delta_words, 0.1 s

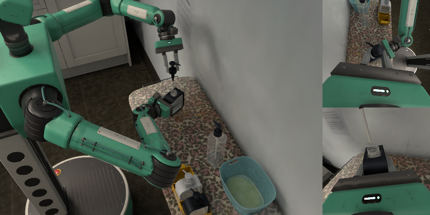R 0 1031 1044, 68 20 71, 72 0 -69, 50. L -6 861 1046, 12 76 -64, -98 -1 -20, 31. Base. Camera 1882, -4 72 69, 100 6 0

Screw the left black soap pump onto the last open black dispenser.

R right 0 close 10 L right 0 close 10 B500500500
